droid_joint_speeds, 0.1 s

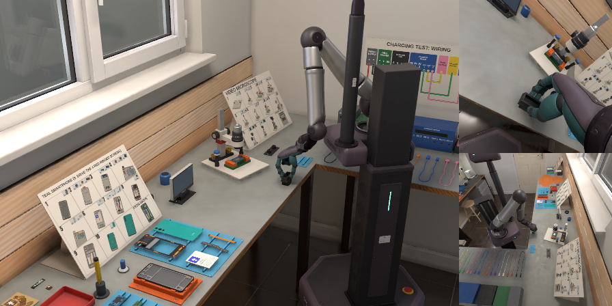R joints -68 46 32 137 56 -52 -23, 80 344 45, 0 0 -100, 62 79 0, 21, tips 14 26 125, 24 63 126, 6 63 126, -10 40 66, -22 39 60. Torso joints 676. Base. Camera -1840 908 1053, 90 -15 -42, -17 -98 -1

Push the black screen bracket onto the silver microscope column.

[0.00, 0.02, -0.01, -0.01, -0.02, -0.01, 0.01, 0.93, 0.013, 0.032, -0.024, 0.000, 0.000, 0.000, 0.000, -0.027, -0.008, 0.000, 0.000, 0.000, 0.004, 0.005, -0.010, -0.001, 0.000, 0.000, 0.00]
